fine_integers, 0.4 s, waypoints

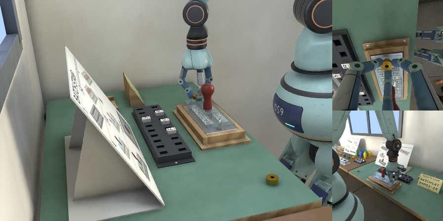R 309 -112 888, 0 0 -100, -76 65 0, 21, tips 0 -20 146, 15 9 146, -14 9 146. Base. Camera 741 941 1307, -27 -88 -38, -95 32 -5
30899,-11178,88833,-13062,28545,-14,2063,0,-2035,14604,1467,920,14604,-1448,942,14607,0,0,0

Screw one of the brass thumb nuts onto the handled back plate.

30997,-11130,88706,-5897,30829,-36,620,0,-964,14124,256,191,13984,-250,120,13978,-56,25,0
